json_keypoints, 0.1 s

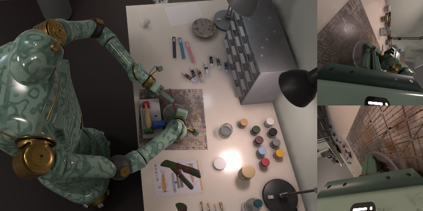R 612 79 17, 27 69 -67, -24 -62 -74, 0. L 555 126 64, 75 -48 -45, 13 -56 82, 4. Base. Camera 422 -522 1354, 5 43 -90, 100 -6 3
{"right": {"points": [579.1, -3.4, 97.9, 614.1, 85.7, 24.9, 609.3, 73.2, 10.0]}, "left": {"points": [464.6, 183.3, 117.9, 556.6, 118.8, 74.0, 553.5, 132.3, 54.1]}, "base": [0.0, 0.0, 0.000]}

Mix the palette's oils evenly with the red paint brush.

{"right": {"points": [578.6, -2.6, 91.2, 613.0, 85.5, 16.6, 608.0, 72.8, 2.0]}, "left": {"points": [455.7, 203.9, 117.6, 547.1, 140.7, 71.2, 544.3, 151.8, 54.8]}}
